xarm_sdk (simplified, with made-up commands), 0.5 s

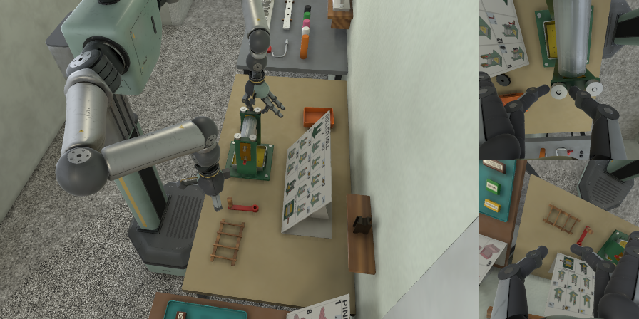R 392 -369 327, 0 0 -100, -46 89 0, 36, tips 0 -28 145, 23 102 129, 0 26 147, -23 102 129. L 462 121 253, 0 0 -100, -99 15 0, 31, tips 0 25 145, 23 -102 129, 0 -23 147, -23 -101 131. Base. Camera 606 -939 1277, -13 61 -78, 99 16 -5
right.set_servo_cartesian([392.3, -369.2, 326.6, -179.9, 0.0, -152.5])
right.set_gripper_position(243)
right.move_thumb(0.0, -27.7, 145.1)
right.move_index(23.0, 102.4, 129.3)
right.move_middle(0.0, 26.0, 146.9)
right.move_ring(-23.0, 102.4, 129.3)
left.set_servo_cartesian([461.8, 120.6, 253.1, -179.9, 0.0, -98.6])
left.set_gripper_position(208)
left.move_thumb(0.0, 25.1, 144.7)
left.move_index(23.0, -102.5, 129.3)
left.move_middle(0.0, -23.4, 146.7)
left.move_ring(-23.0, -100.6, 131.0)
base.move(0.0, 0.0, 0.0)

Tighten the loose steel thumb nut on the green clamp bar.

right.set_servo_cartesian([392.3, -369.0, 326.4, -179.8, -0.1, -152.5])
right.move_thumb(0.0, -27.8, 144.5)
right.move_index(23.0, 102.4, 129.4)
right.move_middle(0.0, 26.0, 146.3)
right.move_ring(-23.0, 102.3, 129.6)
left.set_servo_cartesian([461.8, 121.0, 252.4, -180.0, 0.1, -99.7])
left.set_gripper_position(135)
left.move_thumb(0.0, 20.2, 144.7)
left.move_index(23.0, -102.1, 129.6)
left.move_middle(0.0, -16.7, 146.7)
left.move_ring(-23.0, -102.6, 129.0)
